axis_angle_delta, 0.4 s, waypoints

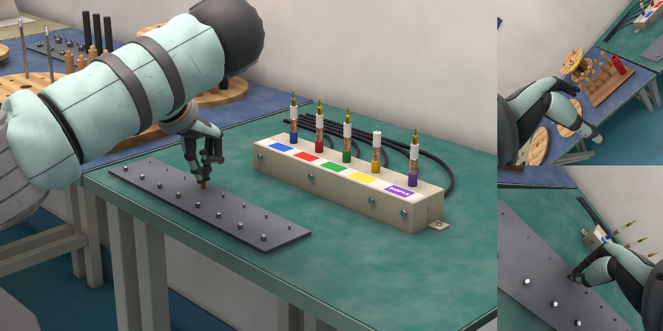R 559 18 32, 0 0 -100, 100 0 0, 0, tips 13 34 105, 14 45 106, 5 37 58. L 373 466 290, 0 0 -100, -100 0 0, 81, tips 13 10 103, 18 -89 104, 3 -90 105. Base. Camera -185 -946 544, 61 70 -38, 75 -66 -2

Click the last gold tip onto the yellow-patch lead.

right position: 0.7 -1.0 5.2; gripper: 0.0; thumb: 0.0 0.5 -0.2; index: 0.1 -0.5 -0.2; middle: 0.0 0.0 0.1
left position: 0.0 0.0 0.0
base: 0.0 0.0 0.0
